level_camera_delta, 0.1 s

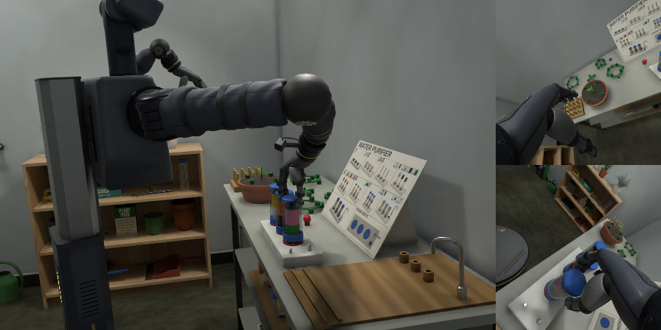R 108 335 1173, 0 100 -1, -47 1 88, 58, tips 15 10 124, 24 83 125, 6 83 125, -10 40 66, -22 39 59. L -211 75 1643, 0 100 0, -94 0 -35, 96, tips 15 12 123, 21 -106 124, 4 -106 125, -13 -107 122, -28 -104 102. Base. Camera 502, -1 20 98, 100 5 0

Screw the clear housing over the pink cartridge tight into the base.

R499500501501448501501t500501500i500499500m500500500r500500500l500500500 L500500501
